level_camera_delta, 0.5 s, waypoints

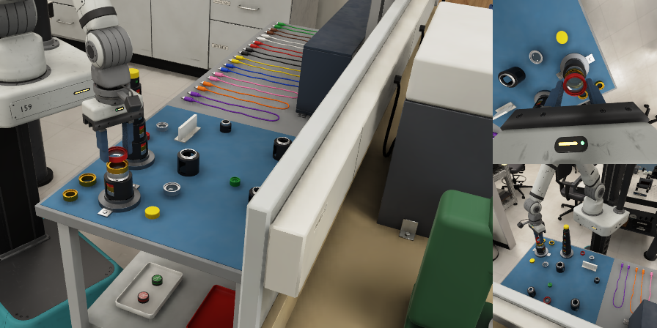R -231 609 1012, 0 100 0, -74 0 -67, 44. Base. Camera 732, 3 52 85, 100 -6 0

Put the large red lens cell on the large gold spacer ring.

R500510500500500500489 B500500500
